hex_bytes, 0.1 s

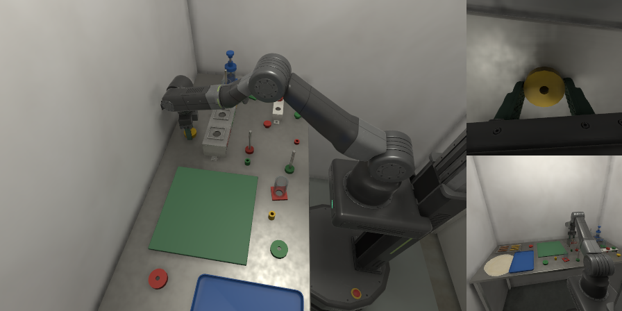R -199 809 771, 0 100 0, -3 0 100, 52. Base. Camera 824, -2 78 62, 100 2 0

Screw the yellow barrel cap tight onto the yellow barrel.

7DD8237457F57FE7F29C4800800800
